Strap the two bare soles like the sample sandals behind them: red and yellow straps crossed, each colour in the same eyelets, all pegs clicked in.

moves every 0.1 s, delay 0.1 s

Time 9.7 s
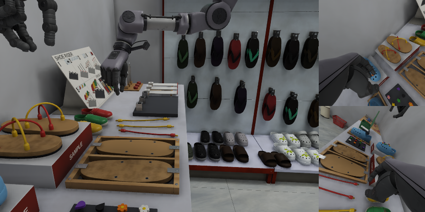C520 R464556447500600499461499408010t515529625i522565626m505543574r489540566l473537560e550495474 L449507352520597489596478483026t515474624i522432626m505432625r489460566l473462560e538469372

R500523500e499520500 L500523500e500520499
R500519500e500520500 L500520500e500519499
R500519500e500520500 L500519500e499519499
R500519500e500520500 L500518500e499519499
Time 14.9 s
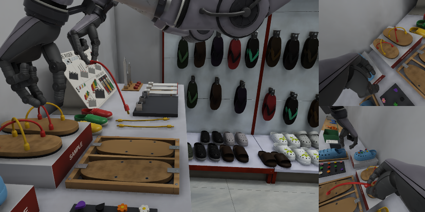C520 R447524418522595478422503438000t515535625i521556626m505545563r488543556l472540551e531501453 L449532352520597489596478483027t515474624i522432626m505432625r489460566l473462560e538494372

R474495457495513494500
R478498462495513494500
R481499470495513494500
R485501475495513494500
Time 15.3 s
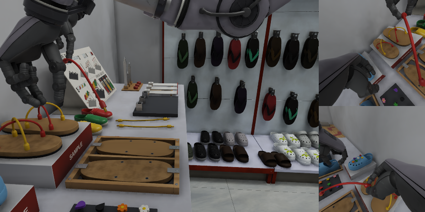C520 R437521399527590467412509453000t515535625i521556626m505545563r488543556l472540551e523487445 L449532352520597489596478483027t515474624i522432626m505432625r489460566l473462560e538494372

R490501484496511495500
R494501491497509497500
R497501496498506498500
hold
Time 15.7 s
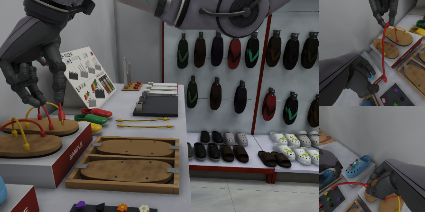C520 R432521391528586457407514467000t515535625i521556626m505545563r488543556l472540551e519479443 L449532352520597489596478483027t515474624i522432626m505432625r489460566l473462560e538494372

hold
hold
hold
hold
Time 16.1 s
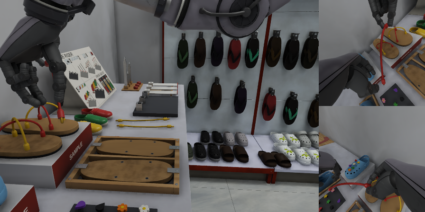C520 R432521390527585456406514469000t515535625i521556626m505545563r488543556l472540551e519479442 L449532352520597489596478483027t515474624i522432626m505432625r489460566l473462560e538494372

B500499500
B501494494
B503482481
B505467466
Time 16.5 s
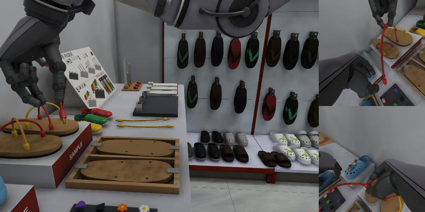C520 R432521392527585455406514470000t515535625i521556626m505545563r488543556l472540551e519479444 L449532353520597488596478482027t515474624i522432626m505432625r489460566l473462560e537494373

B506455454
R499500503 B507446445
B507442440
B507441439
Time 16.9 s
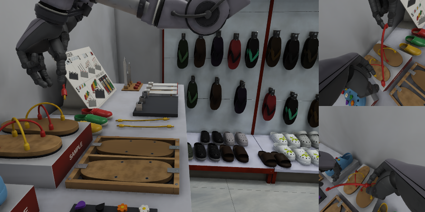C520 R423521432521585453403514482000t515535625i521556626m505545563r488543556l472540551e517479472 L435532392519597486593478470027t515474624i522432626m505432625r489460566l473462560e525494400

B506447445
B506455453
B505467465
B503482481
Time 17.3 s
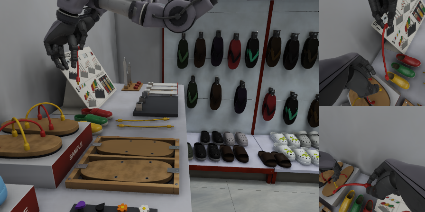C520 R420521487513585450401514499000t515535625i521556626m505545563r488543556l472540551e519479510 L425532445516597483586478455027t515474624i522432626m505432625r489460566l473462560e515494437

hold
hold
hold
hold
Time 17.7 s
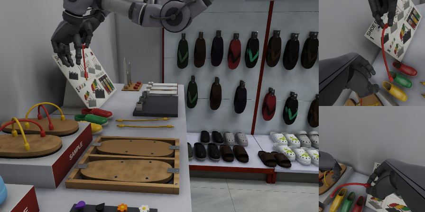C520 R420521496511585449401514502000t515535625i521556626m505545563r488543556l472540551e520479517 L424532454515597482585478452027t515474624i522432626m505432625r489460566l473462560e514494444

hold
hold
hold
hold
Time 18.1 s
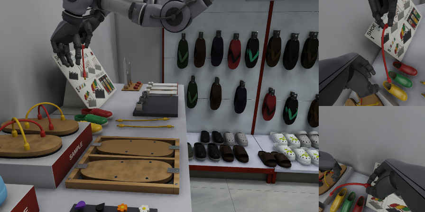C520 R420521496511585449401514502000t515535625i521556626m505545563r488543556l472540551e520479516 L424532454515597483585478452027t515474624i522432626m505432625r489460566l473462560e514494444

hold
hold
hold
hold
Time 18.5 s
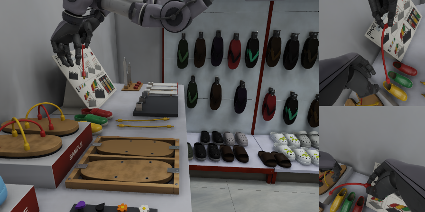C520 R420521496511585449401514502000t515535625i521556626m505545563r488543556l472540551e520479517 L424532454515597483585478452027t515474624i522432626m505432625r489460566l473462560e514494444

hold
hold
L501501501
L506506504499499499500
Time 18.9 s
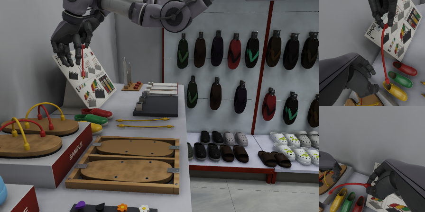C520 R420521496511585449401514502000t515535625i521556626m505545563r488543556l472540551e520479517 L424532454515597483585478452027t515474624i522432626m505432625r489460566l473462560e514494444

L511512507498499499500
L514517510498499499500
Rt507520493i499482492 L513518509498499498500t500497500i500503500m500502500
L508514506t500494500i499507500m500505500
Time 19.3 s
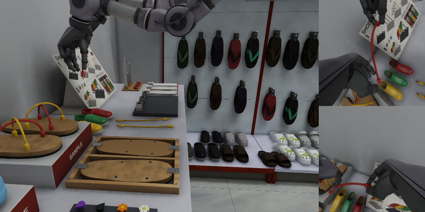C520 R420521496511585449401514502001t515535625i521556626m505545563r488543556l472540551e520479517 L429537457517597480585475454026t515474624i522433626m505433625r489460566l473462560e518497446

L504509504m500505500
L502504502t500495500i499506499m500505500
Rt503520493 Lt500496500m500505500
Lt500497499i500504499m500502499
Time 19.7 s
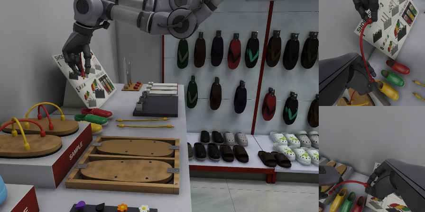C520 R420521496511585449401514502001t518535625i521556626m505545563r488543556l472540551e520479517 L431540459518596480585474454013t515467624i522441625m505439625r489460566l473462560e520498448

Lt501488496i499507498m500505497r500500498l500500498
Lt499500500i500499500m500501500r500499500l500501500
Lt500495499i500501500m500504500r500500499l500500499
Lt501485495i500505498m500508497r500500497l500499498
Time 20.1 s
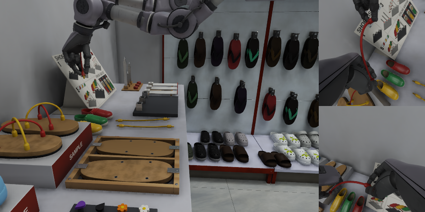C520 R420521496511585449401514502001t517535625i521556626m505545563r488543556l472540551e520479517 L431540459518596480585474454007t515464624i521443624m505441625r489460565l473463559e520498448

Lt503475489i499511495m500513493l500500497
Lt502479491i499509496m500512494r500500497l500500498
Lr500500497l500500498
Ll500500498
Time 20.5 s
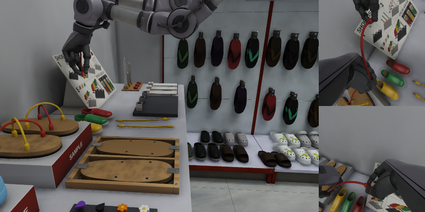C520 R420521496511585449401514502001t517535625i521556626m505545563r488543556l472540551e520479517 L431540459518596480585474454001t516460623i521447623m505441625r489460562l473462556e520498448

Lt501484494i500505499m500511496r500499497l500500498
Lt501485494i500504499m500510496r500499497l500499498
Ll500499498
Lt501484494i500505498m500511495r500499498l500499498
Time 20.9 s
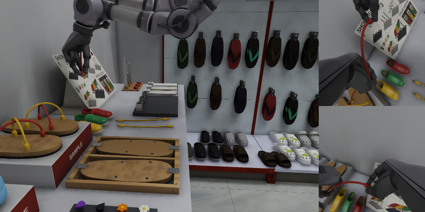C520 R420521496511585449401514502001t517535625i521556626m505545563r488543556l472540551e520479517 L431540459518596480585474454001t516460623i521448623m505441626r488459558l473462553e520498448

hold
Rt502515495i499487495
R500501500t501505499i500495499 Lr500499499l500499499
Rt500499500i500501500 L500499500
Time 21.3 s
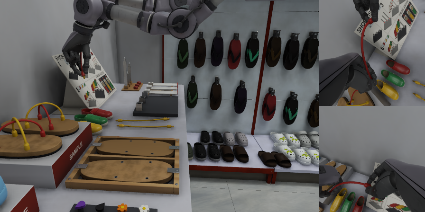C520 R420521496511585449401514502001t516535625i521556626m505545563r488543556l472540551e520479517 L431540459518596480585474454001t516460623i521448623m505441626r488458556l473461552e520498448

R500502500 L500498500
Rt501499500 L501498499500499501500
R501498502i500500499 L504501496501495502500
R503495504t501497500i500503500 L509505491501490502500
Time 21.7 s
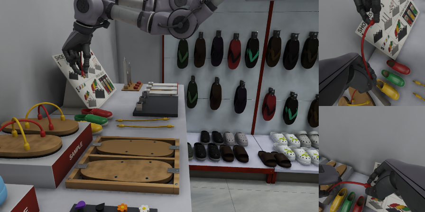C520 R420521496511585449401514502004t516532625i521558626m505545563r488543556l472540551e520479517 L431540459518596480586475455001t516460623i521448623m505441626r488457556l472460551e520499448

R508494505498500498500t500494499i501507500m500499503r500499503l500499502 L517509483502486503500
R512494505495500496500t499495499m500498507r500499505l501498505 L524513476503484504500
R515497504493500494500t498498500m500498507r500499505l501498506 L527516467502483505500
R516499503492500493500m500500506r500499505l500499505 L527516462501482505500t502481492i499507497m500513494
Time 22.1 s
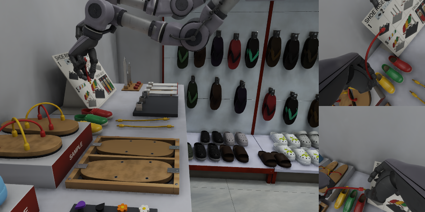C520 R424519498515582445402518501012t516527624i522564626m505544568r488542560l473539554e522483518 L439544451516598487595481474001t516460623i521448623m505441626r488457556l472460551e529508446

R516499503492501492500t499501500m500500504r500499505l500499503 L528515464501482505500t501484493i500505498m500512495
R516501503492501492500m500500503r500499504l500500502 L529515469502482505500t502481492i499507497m500513494
R516501502491500492500m500500502 L529516475503483504500t502479490i499508497m500514493
R516502501491500492500l500500501 L529516478503484504500t502481492i499507498m500513494
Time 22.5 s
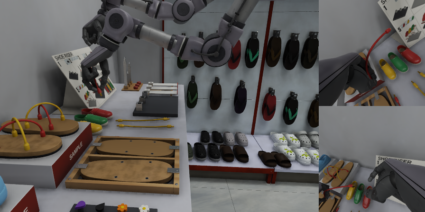C520 R432519499523573436404529500011t515528625i522565626m505543573r489540566l473538559e524487520 L451551436511599494599489500000t516460623i521448623m505441626r488457556l472460551e546519439

R516502501492500493500 L529517479504483505500t501483493i500505498m500512494
R517503502492500493500 L530517478504483504500t501484494m500512495
R516502502491500492500 L530517476503483504500
R515503501491500492500 L528517473503483504500
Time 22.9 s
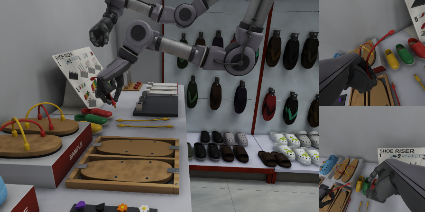C520 R439519500530561427408539495011t515528624i522565626m505544574r489540566l473538559e527492523 L464558427505600502597495525000t516460623i521449623m505441626r488457556l472460551e562526434

R516503501492501492500 L529518472503483504500
R517504500492501492500 L528518473502483505500
R517503500491500493500 L529519473502482505500
R516504501491500493500 L528519474503483504500
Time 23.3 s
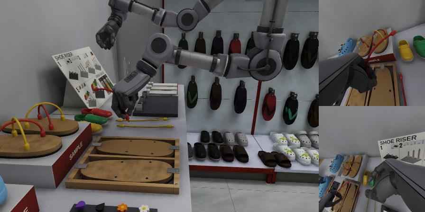C520 R447520499536548420414549491011t515528624i522565626m505544574r489540566l473538559e530497526 L476566415496600506587500549000t516460624i521449623m505441626r488457556l472460551e578528426

R516504501492500492500 L527519473503483504500
R516504500492500492500 L527520474502483505500
R516504500492501493500 L526522476502483505500
R516504500491501493500 L524523479503483504500
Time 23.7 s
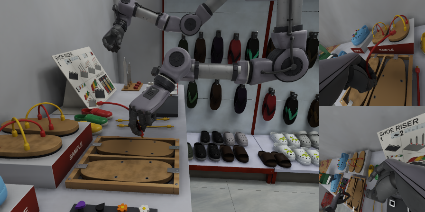C520 R454521499540533414419557484011t515528624i522565626m505544574r489540566l473538559e534502529 L488574404487599508571503570000t516460624i521449623m505441626r488457556l472460551e592527418

R512503500492500493500 L516519485503485504500
R507502501494500495500 L507514492502488504500
R503501501497500497500 L502507498501493502500
hold
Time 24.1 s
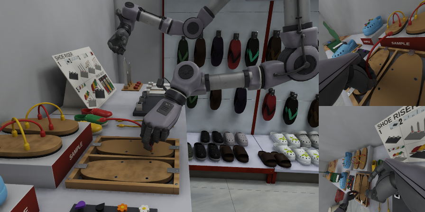C520 R459522500541521411425562479011t515528624i522565626m505544574r489540566l473538559e538505532 L494582398480598508556504583000t516460624i521449623m505441626r488457556l472460551e598526414

hold
L499500500
hold
hold
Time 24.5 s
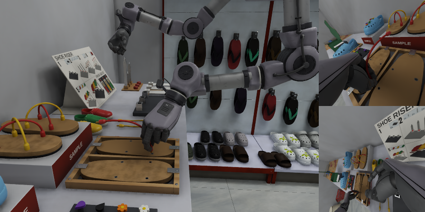C520 R459522499542520411425563479011t515528624i522565626m505544574r489540566l473538559e538505532 L494582398480598508555504583000t516460624i521449623m505441626r488457556l472460551e598526414

hold
hold
hold
R500500499
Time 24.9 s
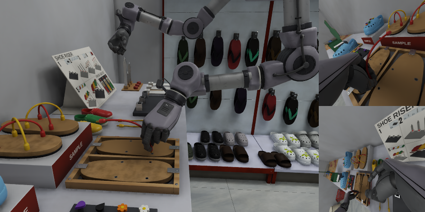C520 R459522499542520411425562479011t515528624i522565626m505544574r489540566l473538559e538505532 L494582398480598508555504583000t516460624i521449623m505441626r488457556l472460551e598526414

hold
hold
hold
hold
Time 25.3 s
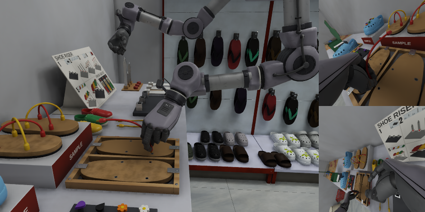C520 R459522499542520411425562479011t515528624i522565626m505544574r489540566l473538559e538505532 L494582398481598508555504583000t516460624i521449623m505441626r488457556l472460551e598526414

hold
hold
L501501504496497502500
L502502508491494503500
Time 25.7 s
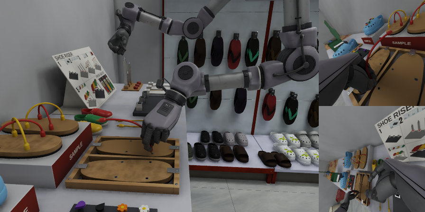C520 R459522499542520411425562479011t515528624i522565626m505544574r489540566l473538559e538505532 L494582398480598507555505584000t516460624i521449623m505441626r488457556l472460551e598526414

L503503511490493504500
L502502509491494504500
L501503505494496502500
L500504502
